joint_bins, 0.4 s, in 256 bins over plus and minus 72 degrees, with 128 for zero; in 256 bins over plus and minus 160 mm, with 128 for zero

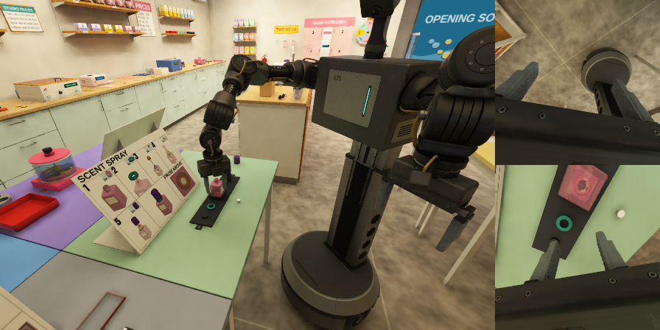R joints 99 1 -128 64 -59 24 -111, 624 -103 101, 0 0 -100, -100 4 0, 54. L joints -31 125 32 126 -69 21 149, 399 421 275, 0 0 -100, 0 -100 0, 110. Torso joints 775. Base. Camera 824 571 592, -38 -78 -49, -89 45 -1

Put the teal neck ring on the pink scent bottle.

112 121 124 96 128 134 135 125 128 128 128 128 128 128 128 255 128 128 128 128
